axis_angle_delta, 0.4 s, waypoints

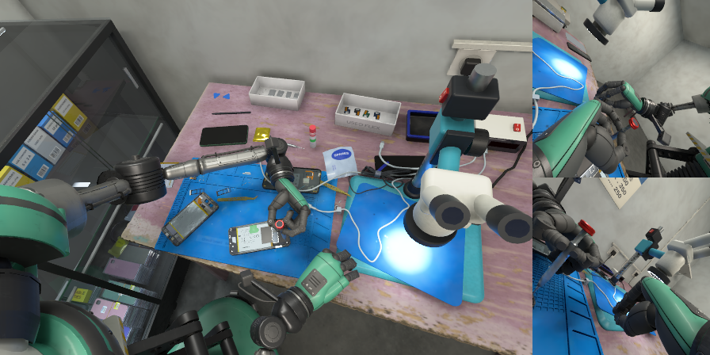R 495 46 50, 61 10 -79, 76 24 61, 0, tips 13 40 123, 21 48 125, 4 50 125, -12 51 122, -28 53 109. L 408 148 88, -81 -57 -13, -58 82 3, 0, tips 18 -38 105, 20 -54 107, 7 -45 63, -10 -43 56, -22 -41 51. Camera 362 -77 694, 13 52 -84, 88 -45 -15

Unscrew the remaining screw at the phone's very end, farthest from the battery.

right position: 0.0 0.0 0.0; gripper: 0.0; thumb: 0.2 0.3 0.0; index: 0.0 0.3 0.0; middle: 0.0 0.0 0.0; ring: 0.0 0.0 0.0; little: 0.0 0.1 0.0
left position: 0.1 -0.1 -0.2; rotation: 0.36 -0.48 0.80 0.1; thumb: 0.2 -1.5 -0.9; index: 0.2 1.5 -1.1; middle: 0.0 0.0 0.0; ring: 0.0 0.0 0.0; little: 0.1 0.0 0.1
